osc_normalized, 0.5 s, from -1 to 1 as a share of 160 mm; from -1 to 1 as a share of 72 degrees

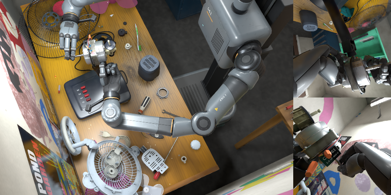R 730 -35 397, 34 75 -57, 11 57 81, 1, tips 17 39 123, 24 55 124, 6 56 124, -14 43 56. L 617 11 379, 0 -82 58, 45 52 73, 0, tips 17 -36 107, 24 -53 109, 6 -44 70, -13 -41 62. Base. Camera 675 587 1384, -16 -35 -93, -94 33 4

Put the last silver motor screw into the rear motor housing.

[0.000, 0.000, 0.000, 0.000, 0.000, 0.000, 1.00, 0.000, 0.000, 0.000, 0.000, 0.000, 0.000, 0.000, 0.000, 0.000, 0.000, 0.000, 0.000, -0.001, -0.001, -0.002, -0.002, -0.005, 0.004, 0.93, 0.000, 0.017, 0.000, 0.006, -0.037, -0.001, 0.000, 0.001, 0.028, 0.001, 0.000, 0.026, 0.000, 0.000, 0.000]
